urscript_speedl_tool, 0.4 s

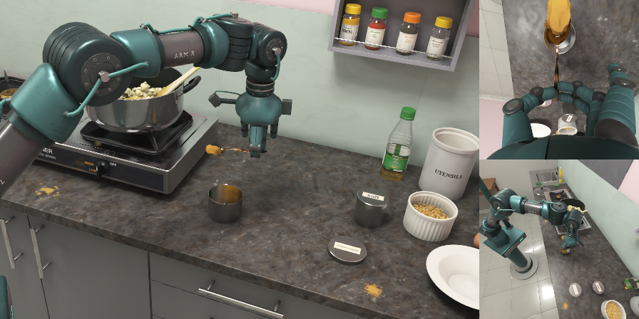R 72 556 941, 3 100 1, 11 -2 99, 1, tips 0 -14 129, 35 82 143, 12 5 131, -12 5 131, -35 85 142. Camera 749, 3 53 85, 100 -6 0

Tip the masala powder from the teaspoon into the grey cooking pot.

speedl(in_tool([0.132, 0.027, -0.152, -0.09, -0.04, 0.26]), a=5)
rq_move(255)
set_thumb([0.000, 0.001, -0.003])
set_index([0.000, 0.000, 0.000])
set_middle([0.000, 0.000, 0.000])
set_ring([0.000, 0.000, 0.000])
set_little([0.000, 0.000, 0.000])
